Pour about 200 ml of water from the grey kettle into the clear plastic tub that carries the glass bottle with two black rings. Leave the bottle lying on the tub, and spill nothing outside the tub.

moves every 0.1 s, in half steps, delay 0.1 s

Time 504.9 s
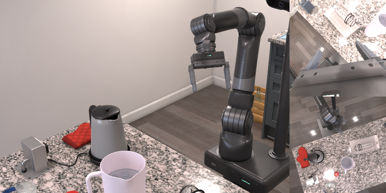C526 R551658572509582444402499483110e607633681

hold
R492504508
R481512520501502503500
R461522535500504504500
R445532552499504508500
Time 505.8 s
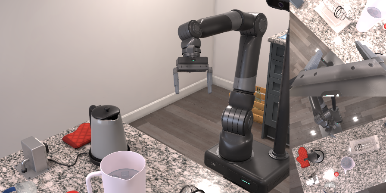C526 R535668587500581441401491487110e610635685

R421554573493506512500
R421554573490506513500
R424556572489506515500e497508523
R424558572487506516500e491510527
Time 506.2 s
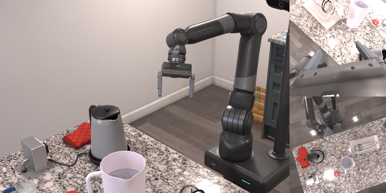C526 R519679602492577436402482491110e611637689

R424558570487508516500e486510527
R424560570486508518500e481510529
R425560568485508520500e475514537
R425560568484508522500e468520549
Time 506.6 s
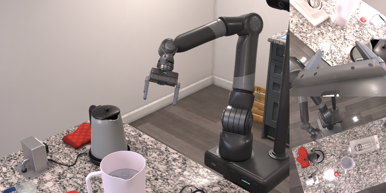C526 R504691615480568430405470498110e608639695

R425560568483508523500
R427562569481508524500
R427562569480508526500
R427564569482510527500
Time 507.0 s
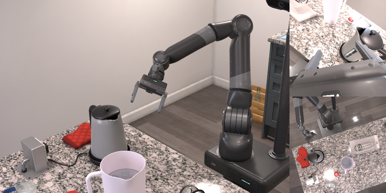C526 R490703629467554423411456507110e601645707

R429562563482510527500
R435558559482510527500e455618616
R447548547486510522500e465612596
R461536535490508518500e478590567
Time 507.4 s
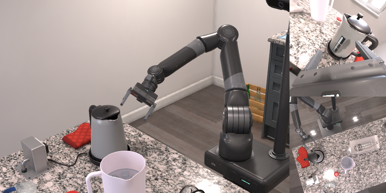C526 R476715641454537419421442519110e591664730

R479520519495506511500e489554536
R491508511e496524515
Re499504502
R498498499500500500500
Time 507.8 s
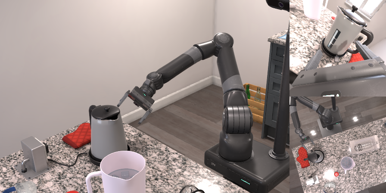C526 R472719645449531420426438523110e588677739

hold
R497500501499500502460
R487500505501498507460
R475502509503498514460
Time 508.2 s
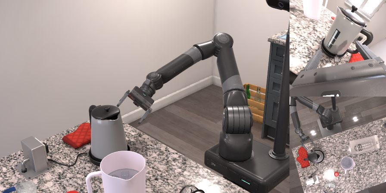C526 R472719645449530420426437524110e587677739

R459502509504498521500
R449504513505498528500
R445506511507498534460
R445506511507500534460
